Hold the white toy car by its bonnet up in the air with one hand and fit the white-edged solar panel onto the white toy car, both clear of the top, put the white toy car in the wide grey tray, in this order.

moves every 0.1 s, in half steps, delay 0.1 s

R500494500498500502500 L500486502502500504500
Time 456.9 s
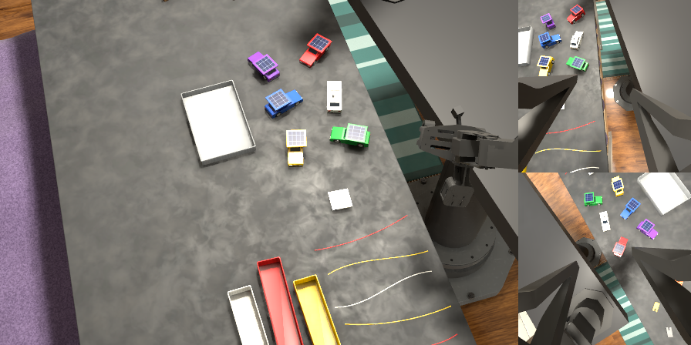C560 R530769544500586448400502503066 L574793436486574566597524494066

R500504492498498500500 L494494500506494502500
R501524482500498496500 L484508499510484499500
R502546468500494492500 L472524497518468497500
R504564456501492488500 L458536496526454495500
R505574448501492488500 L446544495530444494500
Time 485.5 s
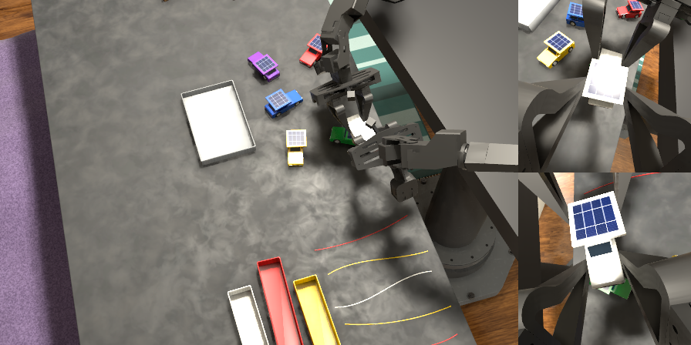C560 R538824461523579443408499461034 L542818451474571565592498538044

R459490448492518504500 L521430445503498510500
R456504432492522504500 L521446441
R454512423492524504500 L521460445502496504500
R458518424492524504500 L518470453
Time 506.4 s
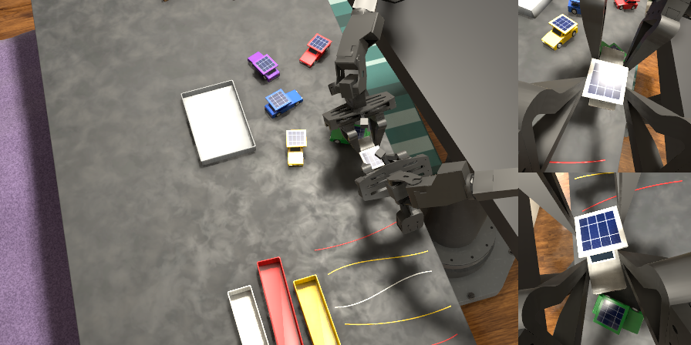C560 R544826447521582446406501466034 L546822439477566572594497533044

R494480498 L488450497503498512500
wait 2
R498472494494500502500 L492460500503500510500
R501464490492500502500 L494466502502500508522
R503462490 L494468504502500506500
hold
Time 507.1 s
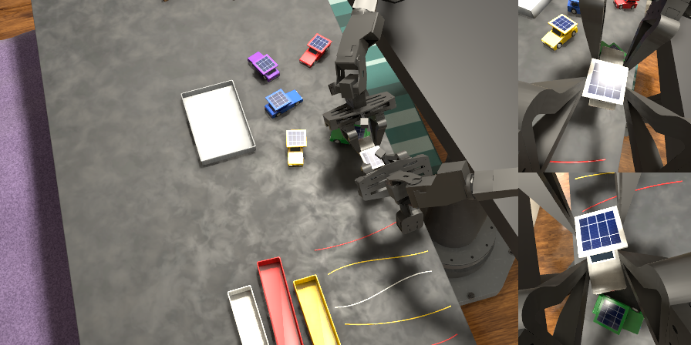C560 R544826447521581446406501466034 L546822439477566572594498533049

hold
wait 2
R502466492 L501446486503498510500
R502468494494500500500 L508426468505492512500
L521404445509480513500
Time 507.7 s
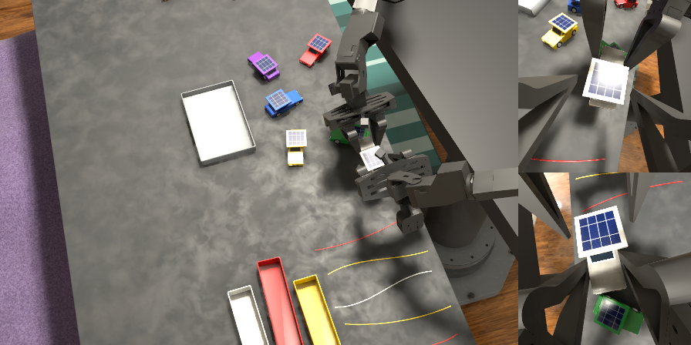C560 R544826446521581446406501466034 L546822439477566571594497533066

R500468496 L530390431511466511500
R486458501492502502500 L540390428516456509500
R470448508490504501500 L548394430520448507500
R441444523490506501500 L555400435522448507500
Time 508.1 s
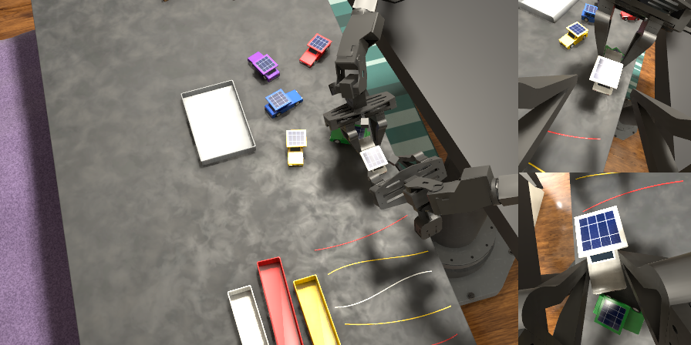C560 R544826447521581446406502466034 L550813430467563570589497545066

R416440536488510501500 L559406439524448507500
R385432546486514501500 L561414447524452507500
R363428553486518501500 L560424455522458507500
R351430558484520501500 L554436465518466509500
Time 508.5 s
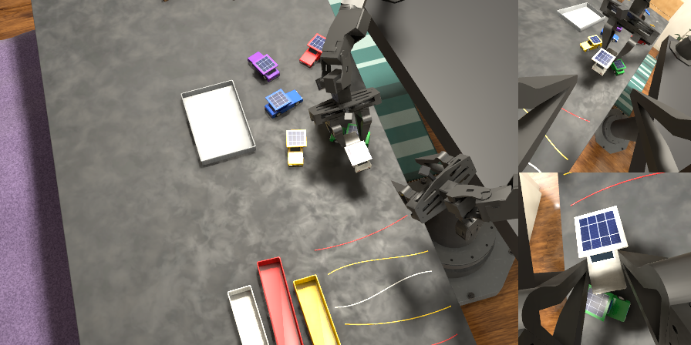C560 R534826451520581445405502469034 L558802421448556565574491567066

R345436560484522503500 L545446474514474509500
R343452560484522503500 L531458484
R339468558486522503500 L519468489506490506500
R339474556486522503500 L508476494
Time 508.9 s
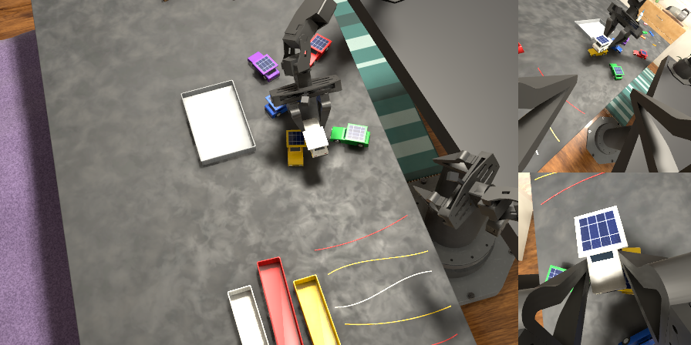C560 R511825460515579440402502479034 L566796416438550560563486576066

R337476556486522505500
R341486558486520505500
R343488560486518507500
R353494558484516507500
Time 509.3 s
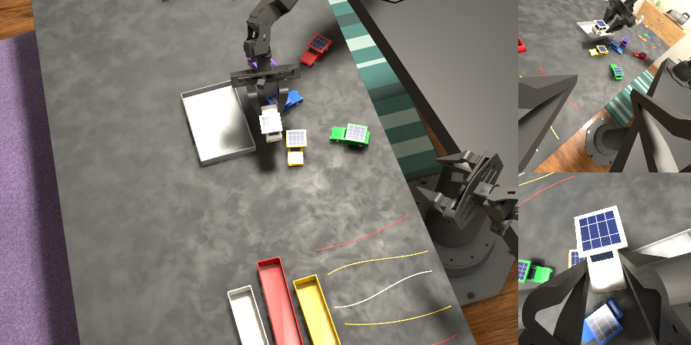C560 R488824470507576435401500489034 L567796416437550560562486577066

R365500555486514507500
R385506546486510507500
R406512535488506505500
R433516523
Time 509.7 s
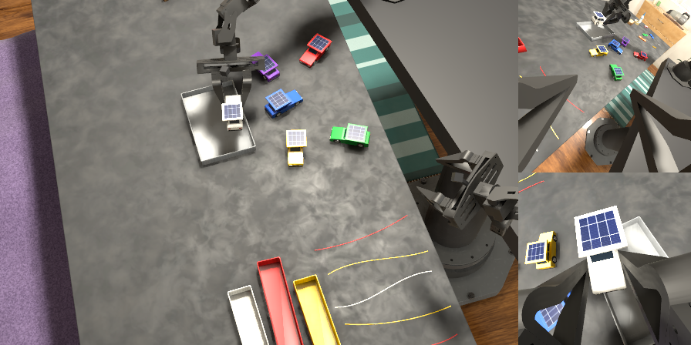C560 R468827479500572431400497497034 L567796416437550560562486577066

R455514512494502502500
R474504505
R484492499
R488484495
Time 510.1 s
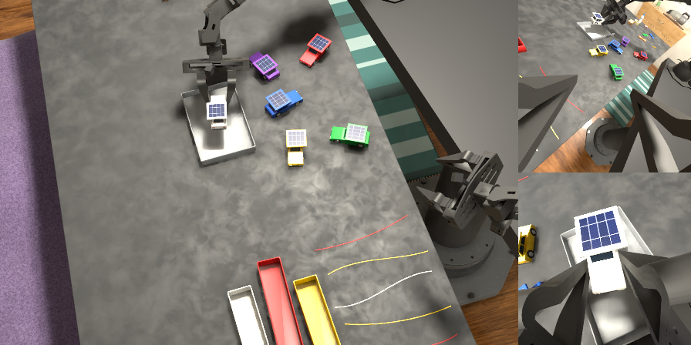C560 R460832482499571429400497498034 L567796416437550560562486577066

hold
hold
hold
R488500503496504502500
R485522509494506500500
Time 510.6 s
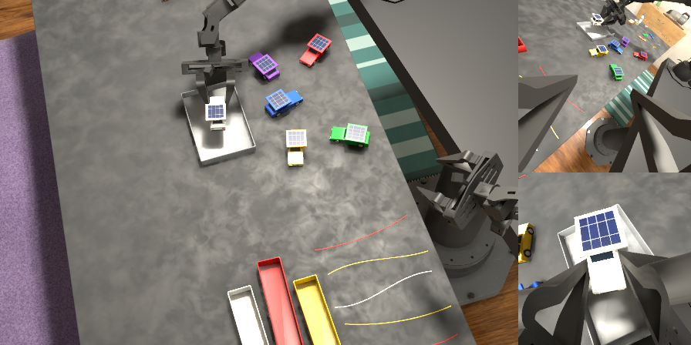C560 R460833482499571429400497498034 L567796416437550560562486577066

R483538513494508500500
R485544513496508498500
R486530507
R486516501496504500500
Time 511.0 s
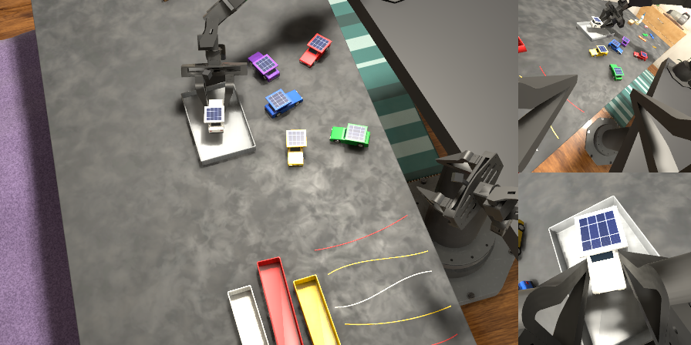C560 R458838484498570428400497500034 L567796416437550560562486577066

R486508499
R486502497496502502500
hold
hold
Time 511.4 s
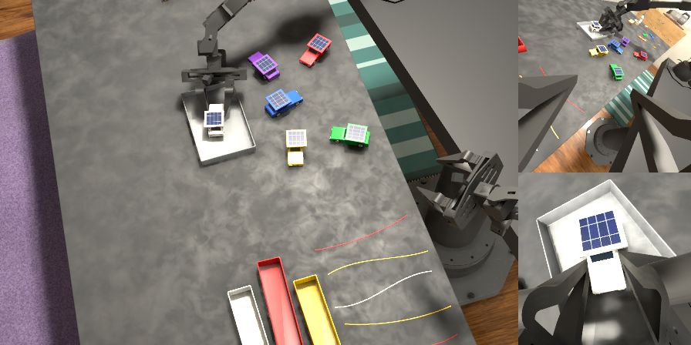C560 R458844484499570428400499501034 L567796416437550560562486577066

hold
hold
hold
R490470493496502506532
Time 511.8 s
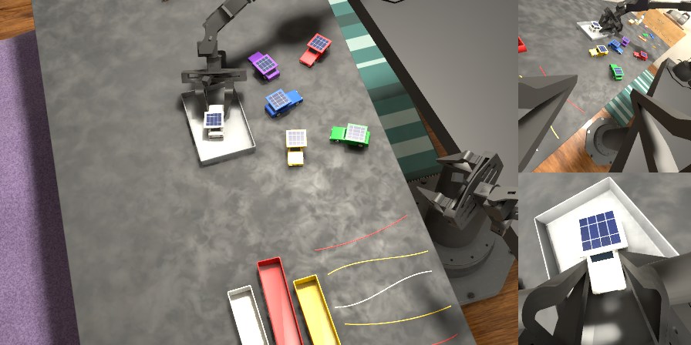C560 R458844484499570428400500502034 L567796416437550560562486577066

R492460492
R492458492496500508500
R494454494
R494432502494502508500
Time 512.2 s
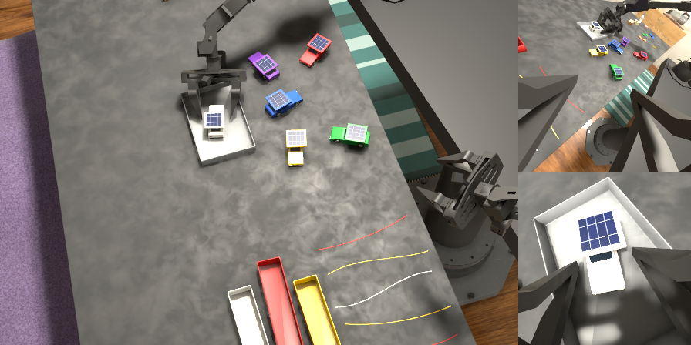C560 R458844484498570428400500502066 L567796416437550560562486577066

R493406514491504510500
R493374528491506514500
R488344541489508517500
R489332552489510519500
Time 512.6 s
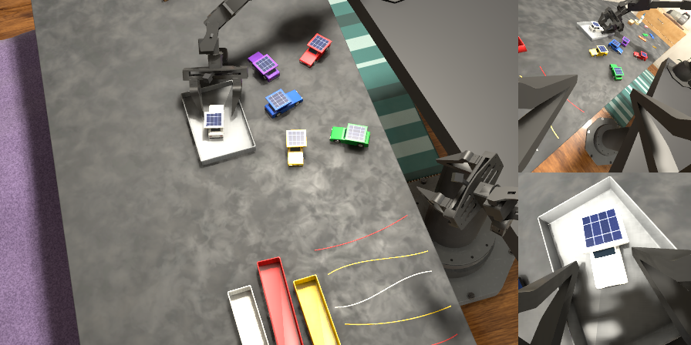C560 R458842486498570428400500503066 L567796416437550560562486577066

R493334558487510519500
R495336560487510519500
R495338560487510519500
R495352552489510519500
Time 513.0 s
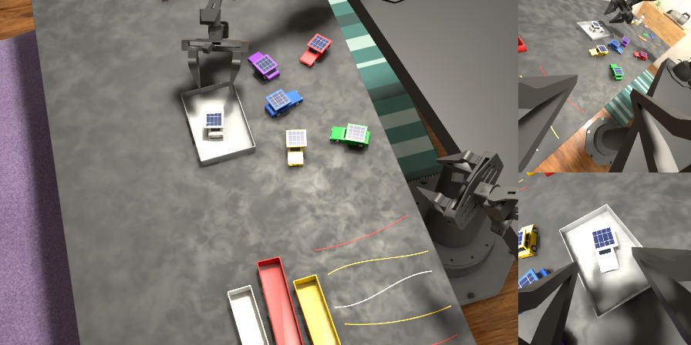C560 R458825494491567426400495507066 L567796416437550560562486577066

R498372542489508517500
R501400528
hold
hold
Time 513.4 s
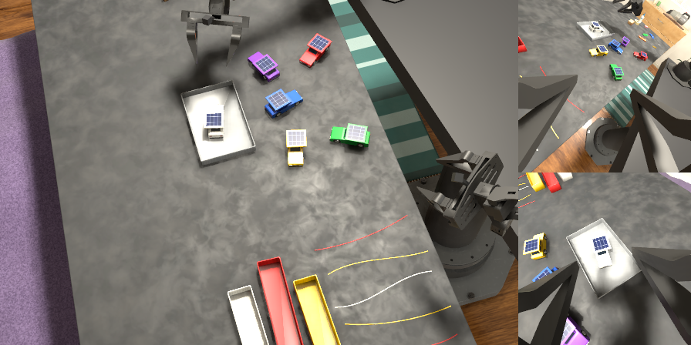C560 R458812501485564425401490512066 L567796416437550560562486577066

hold
hold
hold
hold
